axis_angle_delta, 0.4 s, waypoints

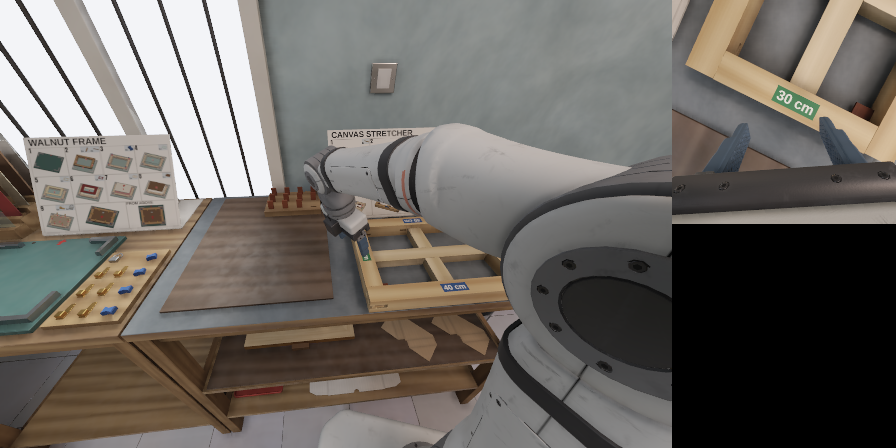R 441 201 83, 23 -23 -95, -68 -73 1, 75. Base. Camera 9 166 461, 79 15 -60, 18 -98 0

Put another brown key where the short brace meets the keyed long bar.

position: 6.8 7.3 1.0; rotation: -0.27 -0.44 0.86 27.4
base: 0.0 0.0 0.0
